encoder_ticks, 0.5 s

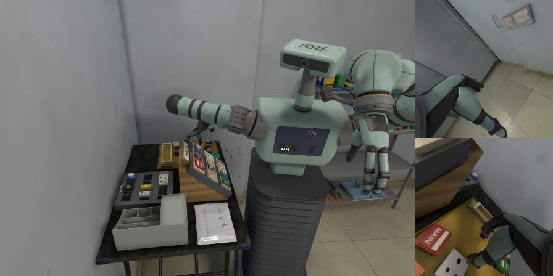R joints -49 86 -97 114 79 116 -6, -235 -479 89, 2 0 -100, 25 -97 1, 56, tips 13 5 105, 18 73 106, 3 74 105. L joints 135 39 -83 74 127 -105 97, 533 -7 502, 0 0 -100, -100 0 0, 81, tips 13 10 103, 18 -89 104, 3 -90 105. Torso joints 221. Base. Camera 956 -258 783, -88 -10 -47, -12 99 1
1488,3030,940,3343,2945,3364,1980,56,13,5,105,18,73,106,3,74,105,3588,2497,1109,2888,3496,854,3152,81,13,10,103,18,-89,104,3,-90,105,221,0,0,2048

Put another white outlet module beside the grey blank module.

1507,2923,968,3309,2982,3355,1899,56,13,5,105,18,73,106,3,74,105,3588,2496,1109,2886,3495,855,3152,81,13,10,103,18,-89,104,3,-90,105,221,0,0,2048
